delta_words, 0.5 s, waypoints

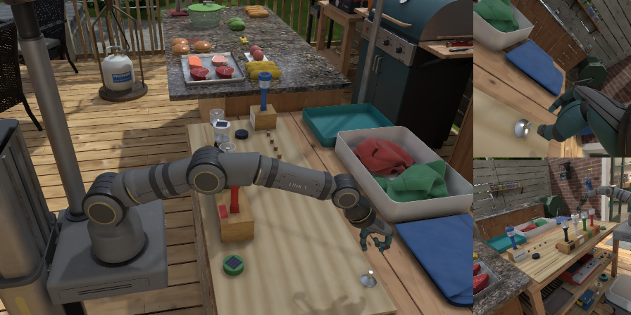R 353 737 699, -1 100 0, 100 1 -8, 17, tips 13 19 104, 12 60 105, 5 37 62. Base. Camera 872, 0 55 84, 100 0 0

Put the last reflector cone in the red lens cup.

R right 9 down 47 near 7 tipaway 0 close 1t500499500i500500500m500499499 B500500500
